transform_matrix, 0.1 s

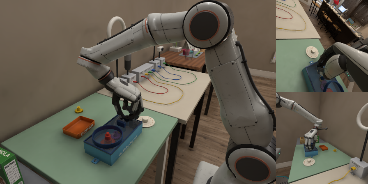R 518 -112 82, -1 1 -100, -82 -57 0, 18, tips 22 47 176, 33 87 177, 9 86 176, -14 59 80, -31 59 72. Camera 167 475 527, 41 -80 -43, -88 -47 4
matrix: 0.569 -0.822 -0.010 0.518 -0.822 -0.569 0.012 -0.112 -0.015 0.002 -1.000 0.082; gripper: 0.018; thumb: 0.022 0.047 0.176; index: 0.033 0.087 0.177; middle: 0.009 0.086 0.176; ring: -0.014 0.059 0.080; little: -0.031 0.059 0.072

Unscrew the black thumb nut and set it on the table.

matrix: 0.854 -0.520 -0.006 0.518 -0.520 -0.854 0.005 -0.113 -0.008 -0.001 -1.000 0.083; gripper: 0.003; thumb: 0.024 0.071 0.168; index: 0.031 0.079 0.174; middle: 0.008 0.078 0.173; ring: -0.014 0.061 0.079; little: -0.030 0.059 0.072
